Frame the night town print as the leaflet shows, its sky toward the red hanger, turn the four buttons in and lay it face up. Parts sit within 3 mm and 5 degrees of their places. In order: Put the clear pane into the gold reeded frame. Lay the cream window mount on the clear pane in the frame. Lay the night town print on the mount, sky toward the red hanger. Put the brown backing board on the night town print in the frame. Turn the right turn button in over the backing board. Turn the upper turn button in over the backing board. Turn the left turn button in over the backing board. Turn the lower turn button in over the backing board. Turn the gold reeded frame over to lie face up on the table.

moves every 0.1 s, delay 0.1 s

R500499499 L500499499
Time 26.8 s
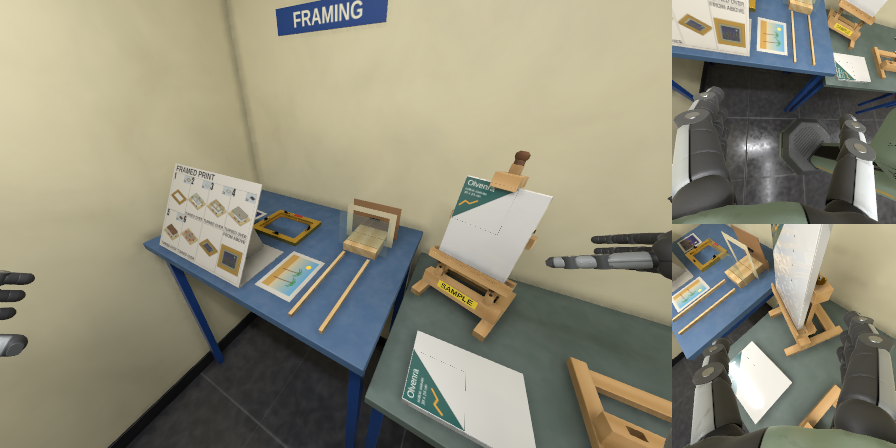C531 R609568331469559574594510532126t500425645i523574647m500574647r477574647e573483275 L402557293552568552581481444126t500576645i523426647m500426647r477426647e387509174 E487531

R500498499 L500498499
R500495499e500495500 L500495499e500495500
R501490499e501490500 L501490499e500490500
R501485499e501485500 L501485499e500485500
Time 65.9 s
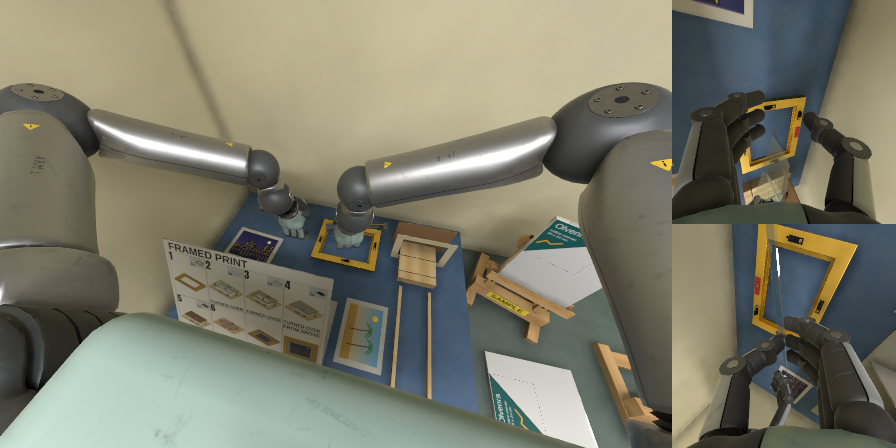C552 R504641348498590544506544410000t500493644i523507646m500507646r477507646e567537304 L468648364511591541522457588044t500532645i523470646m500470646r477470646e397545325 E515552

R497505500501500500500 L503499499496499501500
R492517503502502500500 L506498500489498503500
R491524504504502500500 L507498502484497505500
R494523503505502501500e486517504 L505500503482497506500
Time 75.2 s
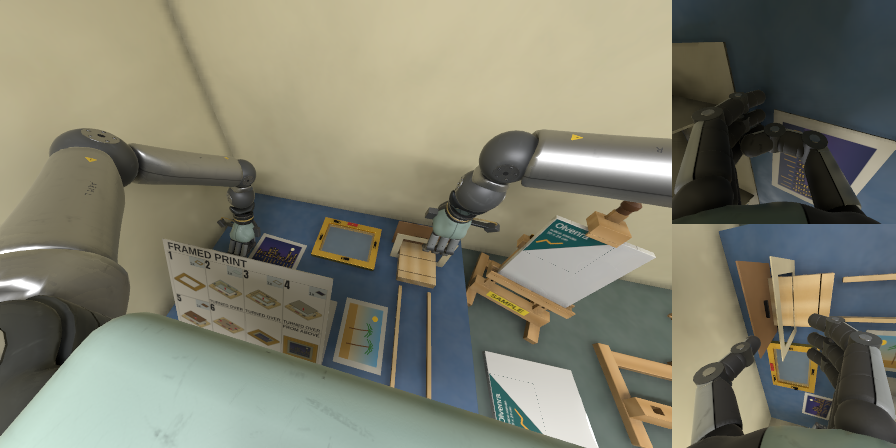C552 R565631340507597524474525407054t500463645i523535647m500535647r477535647e615536279 L420677349489593466530536589000t500474601i523471647m500470646r477470646e398561327 E515552

R488511514488500503500t500505500i500495500m500495500r500494500 L538495485506500498500
R488512514489501503500t500505500i500494500m500495500r500494500 L538496485506500498500t500500501
R490514512491501503500t500506500i500494500m500494500r500494500 L530501489505500498500
R492516509492500503500t500506500i500494500m500494500r500494500 L521505492503500499500t500500502
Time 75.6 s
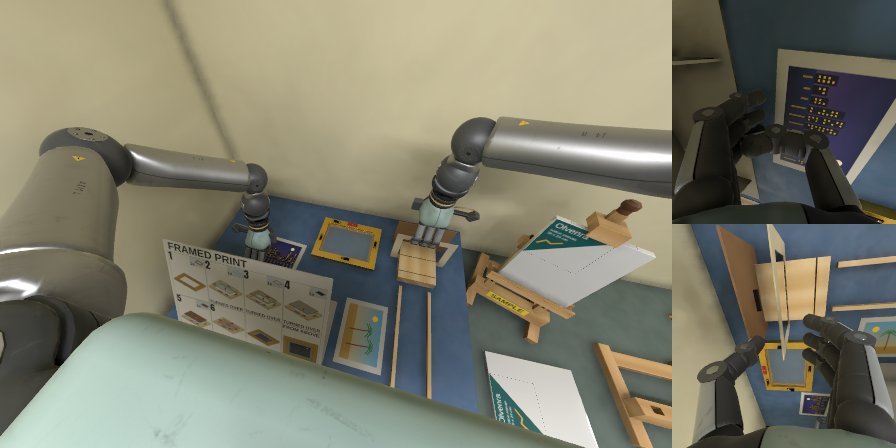C552 R559637346502600507473507404043t500468645i523529647m500529647r477528647e605540289 L435676344491596475530527592000t500474601i523471647m500471646r477470646e396560326 E515552

R495516505495500502500t500506500i500494500m500494500r500494500 L511508496t500500502
R498515502498500500500t500506500i500494500m500494500r500494500 L504510498t500499502
R500513500t500506500i500494500m500494500r500494500 L501506499t500499502
R500510498t500506500i500494500m500494500r500494500 Lt500499502
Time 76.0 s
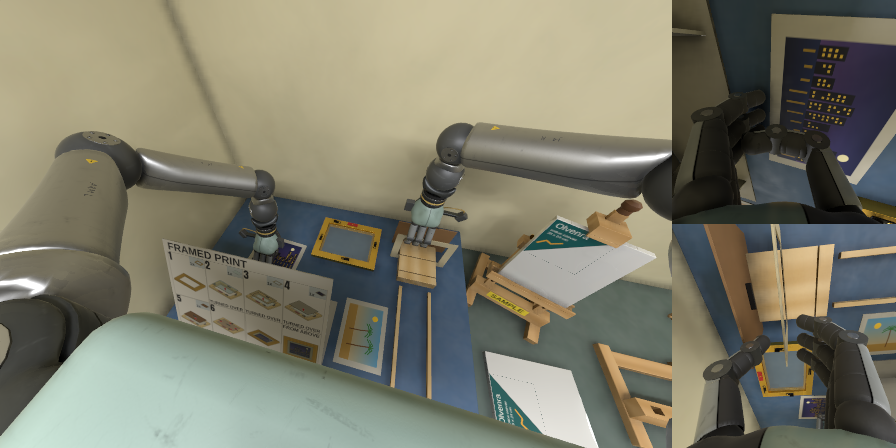C552 R557644349501600500473500404029t500475645i523522647m500522647r477521647e598545294 L440679343492597476530525592000t500473604i523470646m500470646r477470646e398562327 E515552

R501506498t500506500i500494500m500494500r500494500 L500503499501500499500
Rt500506500i500494500m500494500r500494500
Rt500506500i500494500m500494500r500494500 Lt500500499
Rt500506500i500494500m500494500r500494500
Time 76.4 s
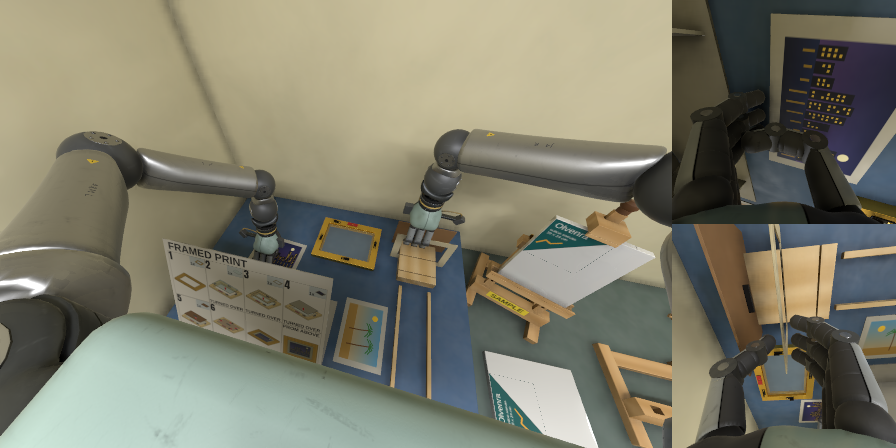C552 R558647349501600500473500404017t500481645i523516647m500516647r477515647e598547295 L440679343492597476531525592000t500473605i523470646m500470646r477470646e399563327 E515552

Rt500506500i500494500m500494500r500494500
Rt500506500i500494500m500494500r500494500
Rt500506499i500494499m500494499r500494499
R500499499t500506499i500495499m500495499
